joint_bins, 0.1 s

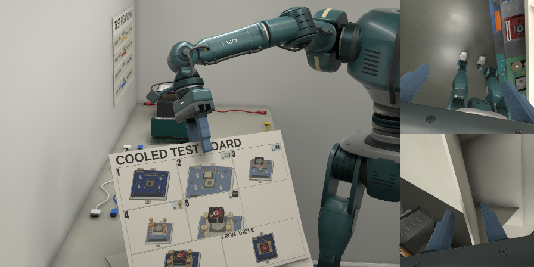R joints 105 -7 120 55 91 82 168, 644 -297 250, 27 42 -87, -49 -72 -50, 40. L joints 127 45 -103 120 -61 89 -108, 350 155 353, 0 0 -100, 0 -100 0, 110. Torso joints 492. Base. Camera 1650 239 678, -83 -45 -33, -48 88 3

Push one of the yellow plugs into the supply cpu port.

131 126 127 133 127 129 125 92 128 128 128 128 128 128 128 255 128 128 128 128
